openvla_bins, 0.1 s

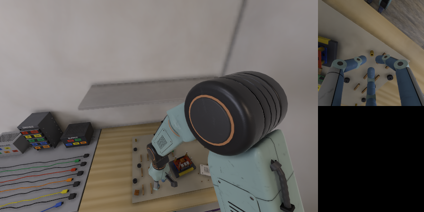R 0 371 618, 0 82 57, -97 13 -19, 25, tips 0 -20 146, 18 10 146, -18 11 147. Base. Camera 734, 0 -83 -56

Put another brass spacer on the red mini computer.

128 129 128 128 128 128 44 128 128 128 128 128 128 128 128 128 128 128 128
